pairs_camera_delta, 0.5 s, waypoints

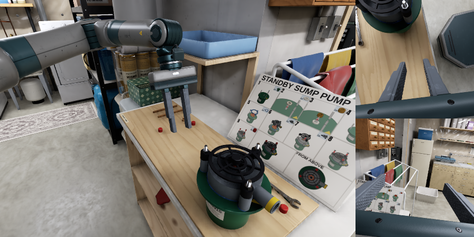R 235 -61 9, 74 -28 61, 67 40 -63, 128. L 9 22 558, 16 96 22, -90 23 -37, 38. Base. Camera 491, -1 -87 -50

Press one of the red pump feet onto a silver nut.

R: position x=+0 y=+0 z=+0 rotation rx=+0.0 ry=+0.1 rz=+0.0 | L: position x=-35 y=-10 z=+117 rotation rx=-6.1 ry=-40.6 rz=-31.1 | base forward=+0 left=+0 turn_left=+0.0
